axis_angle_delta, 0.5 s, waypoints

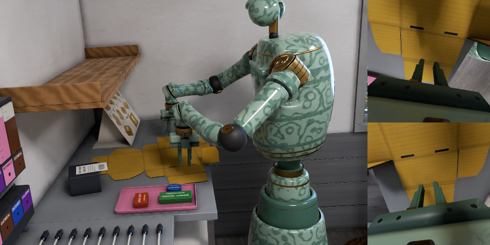R 499 -226 46, 3 2 -100, 97 22 3, 24. L 447 143 46, 4 0 -100, -100 -7 -4, 24. Base. Camera 422 1560 648, 1 -96 -29, -100 1 -6

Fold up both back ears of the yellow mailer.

right position: 11.0 -0.6 -2.6; rotation: -0.22 0.58 0.79 4.7
left position: 10.1 3.6 -2.5; rotation: -0.05 0.61 -0.79 4.6
base: 0.0 0.0 0.0
